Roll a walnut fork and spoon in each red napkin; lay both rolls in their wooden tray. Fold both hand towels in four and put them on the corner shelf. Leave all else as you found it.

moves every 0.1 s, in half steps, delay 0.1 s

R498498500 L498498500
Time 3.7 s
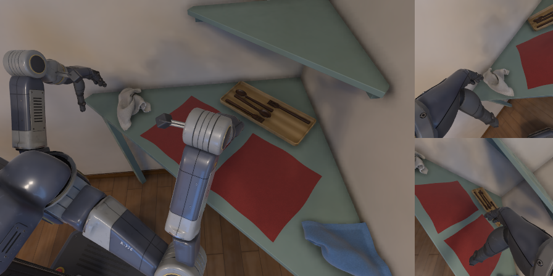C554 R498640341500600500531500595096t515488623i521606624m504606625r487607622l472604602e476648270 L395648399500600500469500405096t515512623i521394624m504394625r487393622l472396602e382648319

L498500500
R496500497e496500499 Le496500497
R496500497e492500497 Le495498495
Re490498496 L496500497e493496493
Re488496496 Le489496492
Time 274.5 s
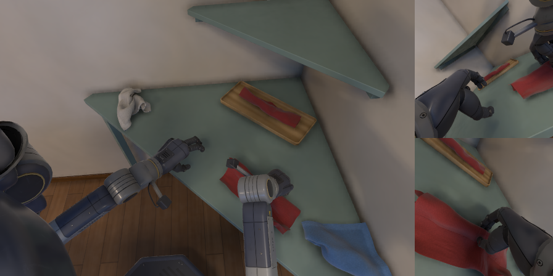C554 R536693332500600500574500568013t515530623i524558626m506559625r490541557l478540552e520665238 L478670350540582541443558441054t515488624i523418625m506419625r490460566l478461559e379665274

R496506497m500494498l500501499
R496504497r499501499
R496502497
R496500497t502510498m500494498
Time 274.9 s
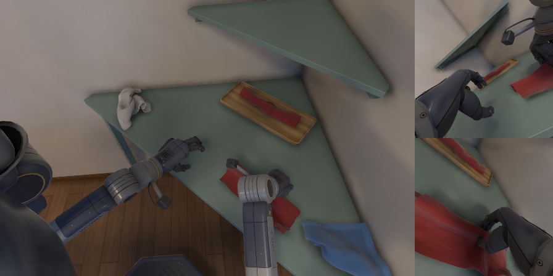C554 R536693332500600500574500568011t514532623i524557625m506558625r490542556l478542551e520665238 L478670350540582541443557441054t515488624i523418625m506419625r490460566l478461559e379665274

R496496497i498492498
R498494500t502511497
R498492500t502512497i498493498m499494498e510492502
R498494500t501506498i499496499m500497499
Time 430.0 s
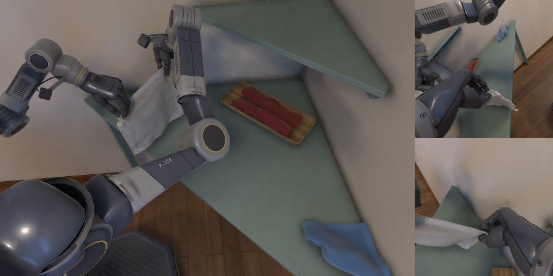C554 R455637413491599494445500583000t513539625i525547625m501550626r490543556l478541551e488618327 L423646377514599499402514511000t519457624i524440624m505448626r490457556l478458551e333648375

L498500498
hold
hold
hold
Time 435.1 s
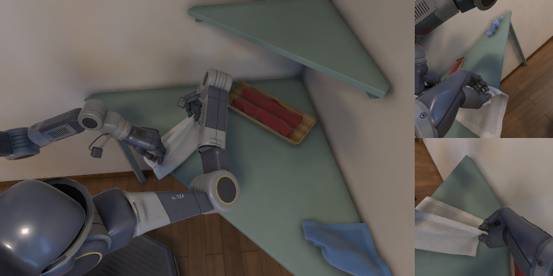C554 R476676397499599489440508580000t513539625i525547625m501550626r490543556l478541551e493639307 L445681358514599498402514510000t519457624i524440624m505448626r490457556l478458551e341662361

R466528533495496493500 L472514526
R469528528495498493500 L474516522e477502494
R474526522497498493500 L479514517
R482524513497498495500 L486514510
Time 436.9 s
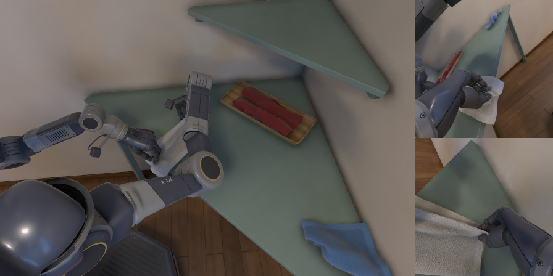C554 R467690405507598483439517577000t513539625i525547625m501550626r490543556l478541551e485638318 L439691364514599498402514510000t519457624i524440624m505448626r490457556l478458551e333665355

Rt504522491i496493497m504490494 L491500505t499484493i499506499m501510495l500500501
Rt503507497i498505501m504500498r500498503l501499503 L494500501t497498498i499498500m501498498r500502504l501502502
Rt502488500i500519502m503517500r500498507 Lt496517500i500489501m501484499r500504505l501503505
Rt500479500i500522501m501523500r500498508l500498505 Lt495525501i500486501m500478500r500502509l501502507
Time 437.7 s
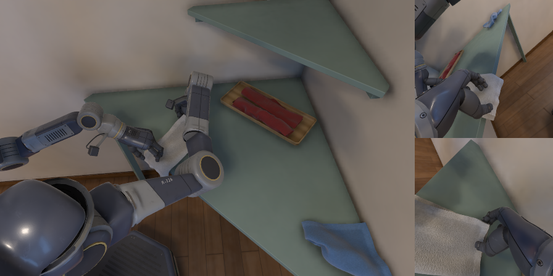C554 R468691405507598483439517577039t515520624i525574626m506574625r490541564l478539556e485638318 L437691365514599498402514510041t515481624i524425626m506425625r490460565l479461558e332665354

Rt500501500i500499500r500500501 Lm500501500
Rl500500502
R498492500 L496494499
R493478503 L492484501
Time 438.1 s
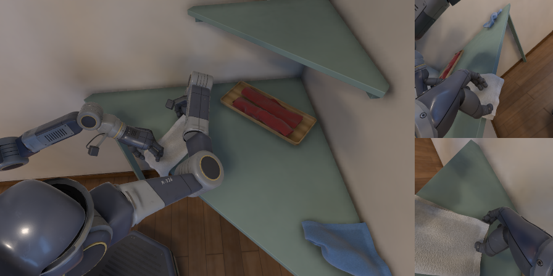C554 R468691405507598483439517577042t515518624i524575626m507576625r490540566l479539558e485638318 L437691365514599498402514510043t515482624i524425626m506424625r490460566l479461559e332665354

R491466505e506478511 L488474498
R494458501e510476512 L485470496
R500454498502502502500 L481466491501496496500
R505450493507510505500 L476464486500488486500
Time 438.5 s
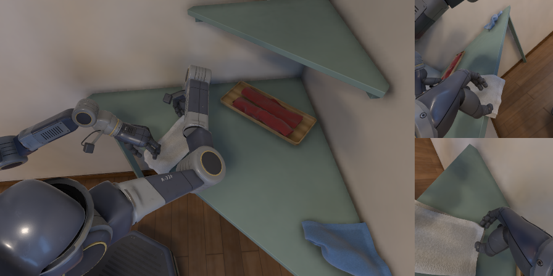C554 R467684406507598483439517577042t515518624i524575626m507576625r490540566l478539559e486635320 L435686365514599498402514510042t515482625i524425626m506424625r490460566l479461559e331664355

R510446487511516508500 L473460482499482480500
R513444482511516508500 L471456477499478480500e480528408
R515450484511514508500 L475460478501482482500e479514430
R510472489505508505500 L486476488502490490500
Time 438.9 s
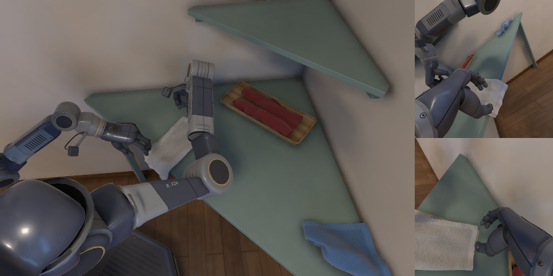C554 R468673404501599490446509583042t515518624i524575626m507576625r490540566l478539559e491635314 L430678362527596501404527498042t515482625i524425626m506424625r490460566l479461559e327670338

hold
hold
hold
hold
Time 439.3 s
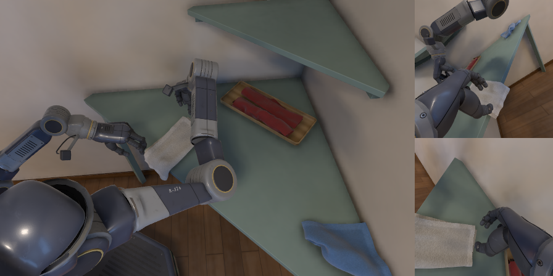C554 R470670403498600492448506585042t515518624i524575626m507576625r490540566l478539559e492636312 L428675360531595503405531494042t515482625i524425626m506424625r490460566l479461559e325670334

hold
hold
hold
B500501499
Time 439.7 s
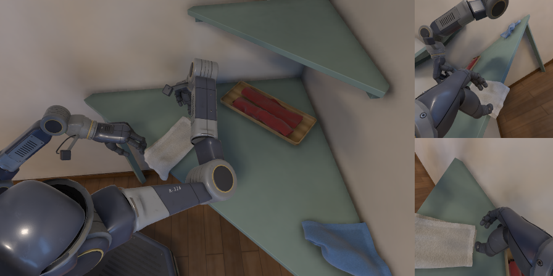C554 R470669403498600492448506585042t515518624i524575626m507576625r490540566l478539559e492636312 L428675360531595502405531494042t515482625i524425626m506424625r490460566l479461559e325670334

B499505491
L496498497 B498512477
B496520463
B495526451
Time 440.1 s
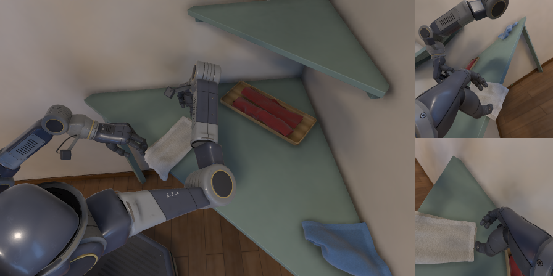C554 R473670400498600492452506588042t515518624i524575626m507576625r490540566l478539559e491636309 L429675359531595501405531499042t515482625i524425626m506424625r490460566l479461559e324670337

B495531441
B495535434
B494538429
B494539428
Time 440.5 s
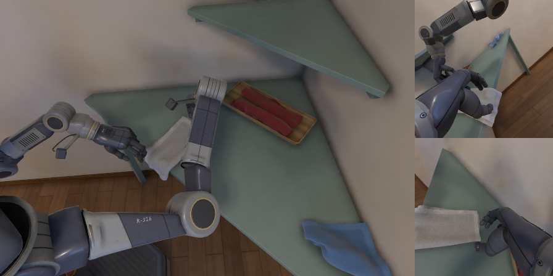C554 R480669386497600493469506595042t515518624i524575626m507576625r490540566l478539559e482636294 L429674354530595495406531516042t515482625i524425626m506424625r490460566l479461559e322670350

B495538429
B495535433
B495531440
B496526451
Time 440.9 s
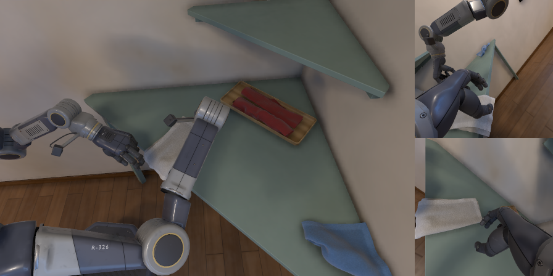C554 R485669369495600494490506599042t515518624i524575626m507576625r490540566l478539559e467636279 L429675348529595489412531536042t515482625i524425626m506424625r490460566l479461559e324670367

B497520463
B497512475
B499505489
L501500496500500500500
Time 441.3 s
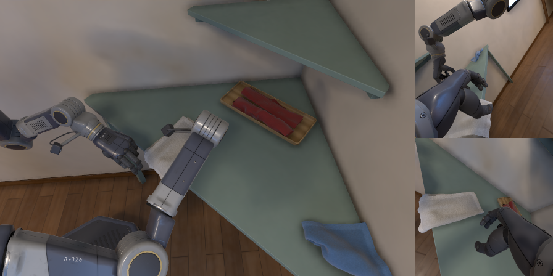C554 R486670361495600494500506600042t515518624i524575626m507576625r490540566l478539559e458636271 L428675346528595486416531544042t515482625i524425626m506424625r490460566l479461559e326670377

L501500496
hold
hold
hold
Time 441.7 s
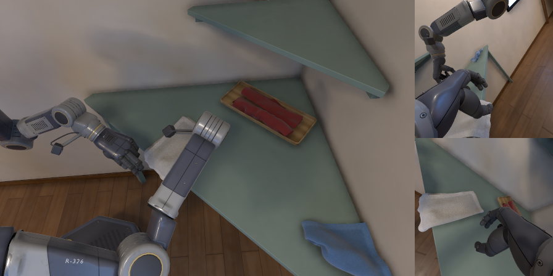C554 R486670361494600494500506600042t515518624i524575626m507576625r490540566l478539559e458636271 L429675345527595486416531544042t515482625i524425626m506424625r490460566l479461559e326670377

R502484490 L500502500501488496500t500507500i500493500m500493500
R505470483502500498500 L506502501500474490500t500511500i500489500m500489500
R505464479 L506500499500470488500
R506464477502502498500 L504502499500470488500
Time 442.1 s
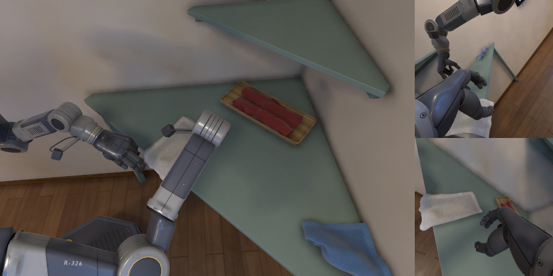C554 R487666358495600495500505600042t515518624i524575626m507576625r490540566l478539559e458635270 L430675346533594489412535533057t515489625i524417626m506417625r490460566l479461559e323671374

R505464479 L504504501498470488500t500503500m500498500
R505464479502502500500 L504506501498470490500i500499500e482492511
R505464481 L504508501500470490500
R507466479502500498500 L502508500500470488500e493498503
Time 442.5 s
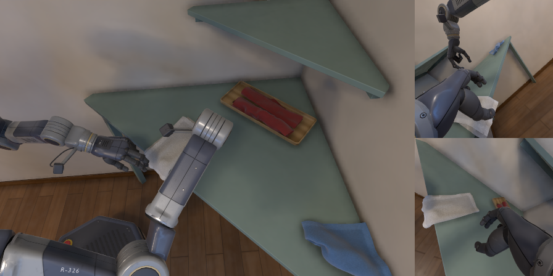C554 R489658354495600497502503600042t515518624i524575626m507576625r490540566l478539559e459633266 L431676346543590497410543513065t515493625i524414626m506413625r490460566l479461559e318669376

R505466479502500498500 L502508500500470488500e497500504
R505464479502502498500 L502508500500470488500e504500501
R505464479 L502508500500468488500e510502498
R505466479502500498500 L502508500500470488500e520504503
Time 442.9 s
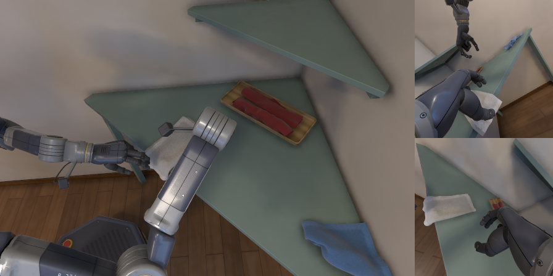C554 R490651350497600498502502600042t515518624i524575626m507576625r490540566l478539559e460631263 L432678347549587506413549495065t515494625i524413626m506413625r490460566l479461559e317669377

R505466481502500498500 L502508502498470488500e526506504
R505464481 L501510504500470488500e526506500
R505464481502502500500 L500512502507476481500e525500508
R505466479502502498500 L498516500514482474500e524498518
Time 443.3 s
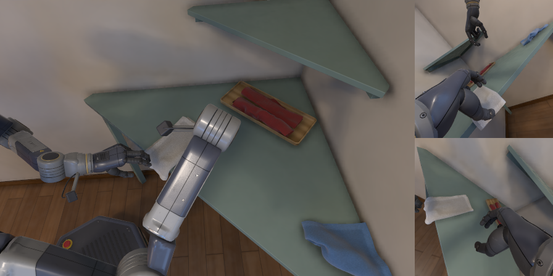C554 R492643345497600500503500600042t515518624i524575626m507576625r490540566l478539559e462628261 L433680347555581519423558474065t515494625i524413626m506413625r490460566l479461559e321670377

R505466479 L496518501517484472500e524498514
R505464481502500498500 L497520504517484472500e524502504
R503464480 L497522504517486472500e525504496
R503464478 L495526503517486470500e524508488
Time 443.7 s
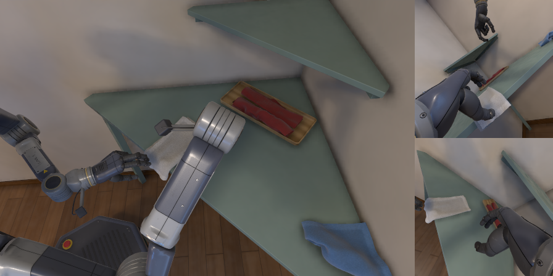C554 R494636340498600502504499600042t515518624i524575626m507576625r490540566l478539559e462625258 L433684349567565536440576475065t515494625i524413626m506413625r490460566l479461559e327669380

R505464479502502498500 L493528503517486470500e524510477
R505466479 L493528503517486472500e521512467
R505464481 L495530503517484472500e517514454
R505464481502500500500 L493534507517484472500e506516436
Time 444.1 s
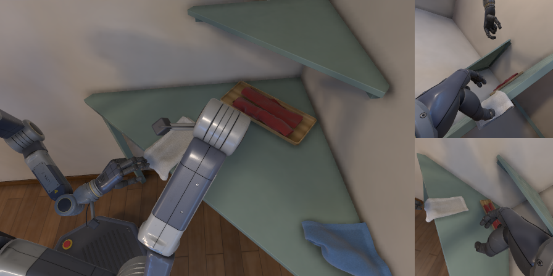C554 R495628336499600503504497600042t515518624i524575626m507576625r490540566l478539559e463622256 L433689350575543551461590480065t515494625i524413626m506413625r490460566l479461559e332671376

R505466481502502498500 L493536507517484472500
R505466479502502498500 L493536509517484472500
R503468480 L489536506516486474500
R503470482502500498500 L489534506516488478500
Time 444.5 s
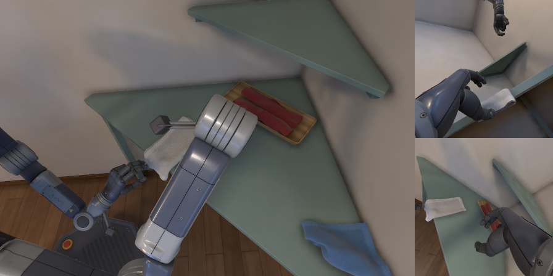C554 R497621331500600505505496600042t515518624i524575626m507576625r490540566l478539559e464618254 L432696352574520564484598489065t515494625i524413626m506413625r490460566l479461559e332674357

R502478488 L496524501511494483500
L500510498
R498496502
hold
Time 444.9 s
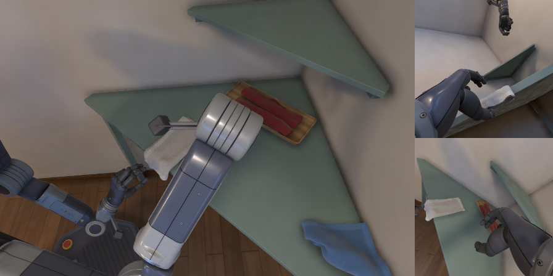C554 R498617329500600505505495600042t515518624i524575626m507576625r490540566l478539559e465616253 L431700352573508568494600494065t515494625i524413626m506413625r490460566l479461559e336673338

hold
hold
hold
L500500502
L500500502
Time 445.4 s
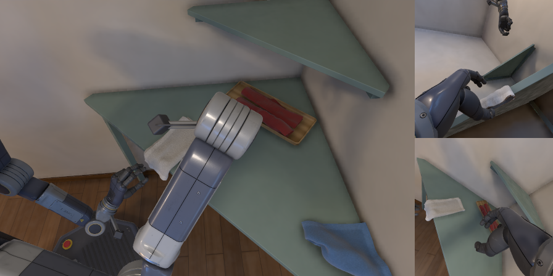C554 R498617329500600505505495600042t515518624i524575626m507576625r490540566l478539559e465616253 L431700352573509568494600494065t515494625i524413626m506413625r490460566l479461559e336673338

hold
hold
L507500509
L515504519
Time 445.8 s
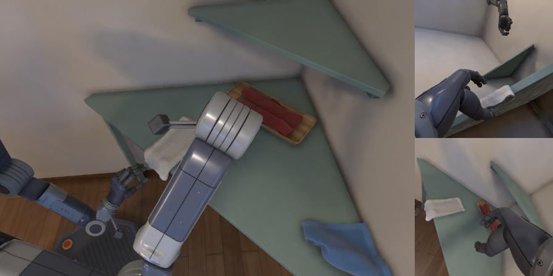C554 R498617329500600505505495600042t515518624i524575626m507576625r490540566l478539559e465616253 L431700353573509568494600494065t515494625i524413626m506413625r490460566l479461559e337673338

L517504521
L517502521
L517500521
L517500523
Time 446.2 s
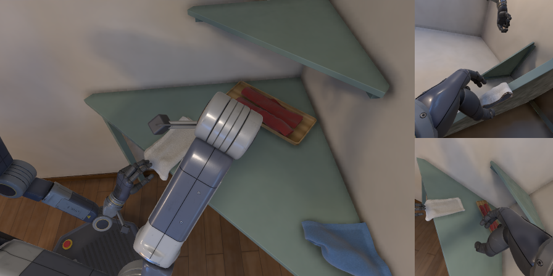C554 R498617329500600505505495600042t515518624i524575626m507576625r490540566l478539559e465616253 L436701357573509568494600494065t515494625i524413626m506413625r490460566l479461559e340673337

L519500523
L519498523
L513498518
L506498513
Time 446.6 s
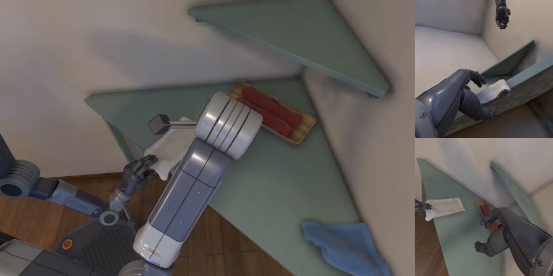C554 R498617329500600505505495600042t515518624i524575626m507576625r490540566l478539559e465616253 L440701362573509568494600494065t515494625i524413626m506413625r490460566l479461559e344672336

L501494506
L498488502
L496486499
L496482497
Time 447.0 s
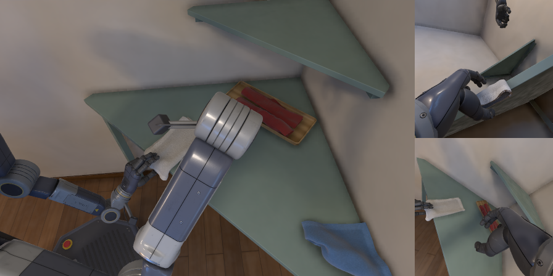C554 R498617329500600505505495600042t515518624i524575626m507576625r490540566l478539559e465616253 L441699363573509568493600494065t515494625i524413626m506413625r490460566l479461559e344672336

L494482497
L495484495
L493484495
L491484493
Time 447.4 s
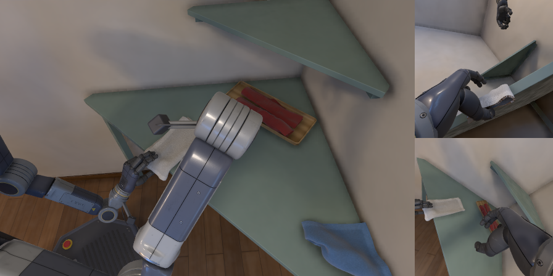C554 R498617329500600505505495600042t515518624i524575626m507576625r490540566l478539559e465616253 L440696362573509568493600494065t515494625i524413626m506413625r490460566l479461559e340673338

L493490495
hold
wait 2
Lt500498500i500502500m500503500
Lt500496500i500504500m500505500
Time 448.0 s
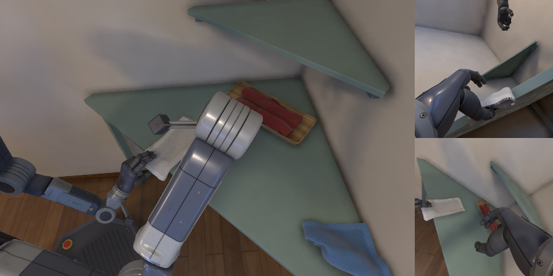C554 R498617329500600505505495600042t515518624i524575626m507576625r490540566l478539559e465616253 L440694361573509568493600494065t515494625i524413626m506413625r490460566l479461559e338673339

Lt500496500i500504500m500505500
Lt500496500i500504500m500505500
Lt500496500i500505500m500505500
Lt500496500i500505500m500505500
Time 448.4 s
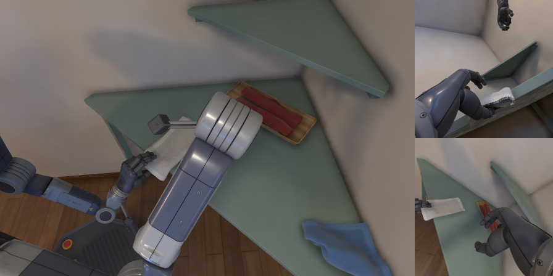C554 R498617329500600505505495600042t515518624i524575626m507576625r490540566l478539559e465616253 L440694361573509568494600494056t515489625i524418626m506419625r490460566l479461559e338673339

Lt500496500i500505500m500505500
Lt500496500i500505500m500505500
Lt500496500i500505500m500505500
Lt500496500i500506500m500505500
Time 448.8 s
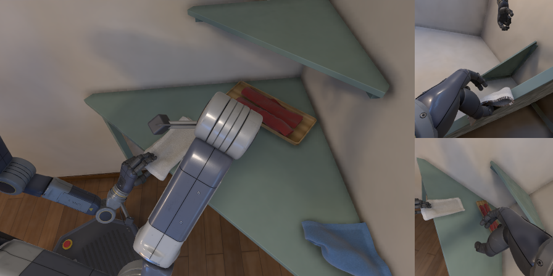C554 R498617329500600505505495600042t515518624i524575626m507576625r490540566l478539559e465616253 L440694361573509568494600494045t515485625i524424626m506426625r490460566l479461559e338673339

Lt500496500i500506500m500505500
Lt500495500i500506500m500505500
Lt500495500i500506500m500505500
Lt500495500i500506500m500505500
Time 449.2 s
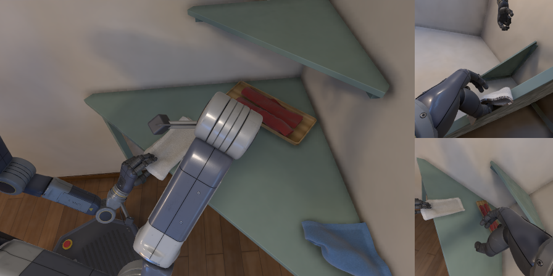C554 R498617329500600505505495600042t515518624i524575626m507576625r490540566l478539559e465616253 L440694361573509568494600494035t515481625i524431626m506431625r490460566l479461559e338673339

Lt500495500i500506500m500505500
Lt500495500i500506500m500505500
Lt500494500i500506500m500505500
Lt500494500i500506500m500505500
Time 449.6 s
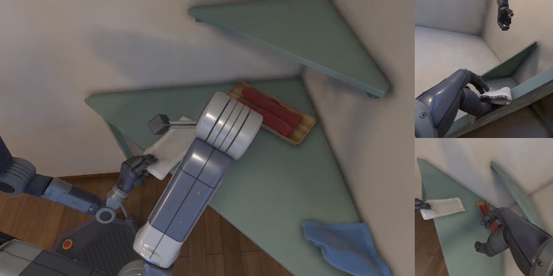C554 R498617329500600505505495600042t515518624i524575626m507576625r490540566l478539559e465616253 L440694361573509568494600494021t515474625i524439626m506438625r490460566l479461559e338673339

Lt500494500i500506500m500505500
Lt500494500i500506500m500505500
Lt500494500i500507500m500505500
Lt500494500i500507499m500505500
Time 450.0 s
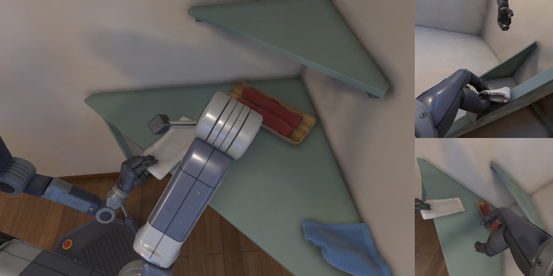C554 R498617329500600505505495600042t515518624i524575626m507576625r490540566l478539559e465616253 L440694361573509568494600494008t515468625i524445626m506444625r490460566l479461559e338673339

Lt500493499i500507498m500505499
Lt500492499m500506499
Lt499496499m500506499
Li498502500m500507500
Lt500489497i497504499m499504498
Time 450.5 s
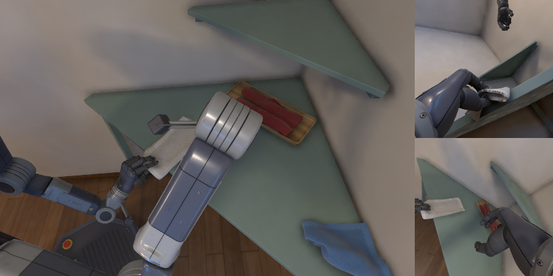C554 R498617329500600505505495600042t515518624i524575626m507576625r490540566l478539559e465616253 L440694361573509568494600494004t516467626i526449626m507447627r490460566l479461559e338673339

Lt501480494i497508497m499507495r500500497l500500498
Lt502472490i496512495m498510493l501500497
Li496512495r500500497
Li496512495r500500497l501499497
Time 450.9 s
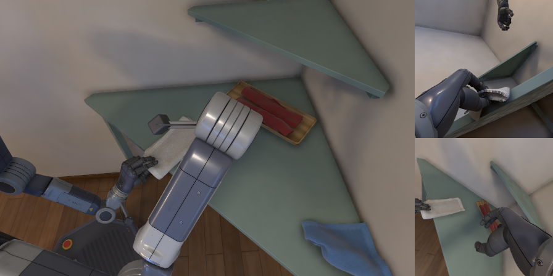C554 R498617329500600505505495600042t515518624i524575626m507576625r490540566l478539559e465616253 L440694361573509568494600494002t515466626i524449626m506448626r490460564l479461558e338673339

Lr500500497
Ll500500498
Lr500500497l500500498
Ll500500498
L496498501r500499497l500499498
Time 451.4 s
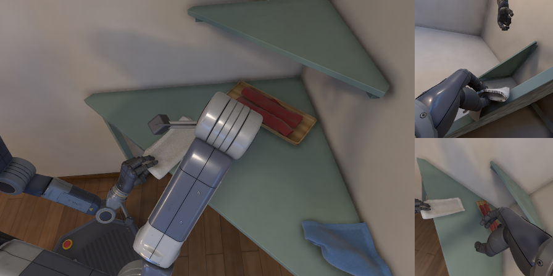C554 R498617329500600505505495600042t515518624i524575626m507576625r490540566l478539559e465616253 L440694361573509568494600494002t514466625i524449626m504448626r490460560l479460554e338673339

L495486503495498503500l500499498
L497472504491498509500
L498464502488498510500r500499499l500499499
L497462504488498512500l500499499
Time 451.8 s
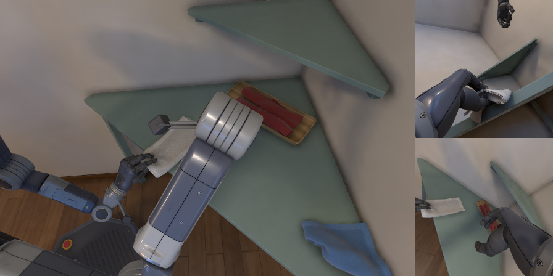C554 R498617329500600505505495600042t515518624i524575626m507576625r490540566l478539559e465616253 L440692362572513568490599491002t514466625i524449626m504448626r490459557l479459552e334674343

L499458504488498512500r499499499
L502456502488500510500r499499499
L502456502490500511500
L501452504490498513500r500499499
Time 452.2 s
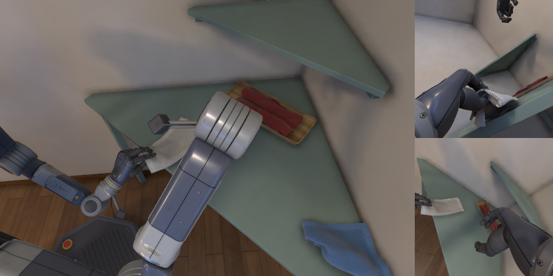C554 R498617329500600505505495600042t515518624i524575626m507576625r490540566l478539559e465616253 L440682362570527566481596481002t514466626i524449626m504449626r490458556l478458551e331674356

L501448506488498512500
L503446507488498510500
L503444509490500511500
L503442509490500511500
